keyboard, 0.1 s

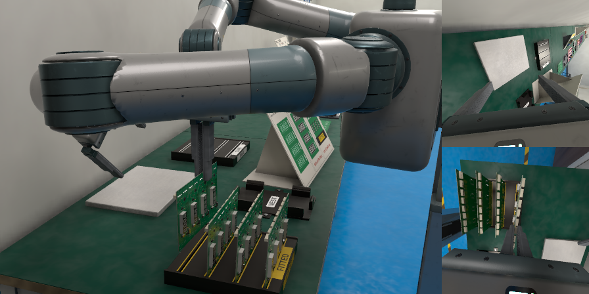R -34 345 897, 2 100 -3, -93 3 38, 8. L -220 341 1054, 31 71 63, 31 -71 63, 128. Base. Camera 516, 0 30 95, 100 -1 0

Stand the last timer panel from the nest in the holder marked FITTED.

R> a1 f4 s2 x8
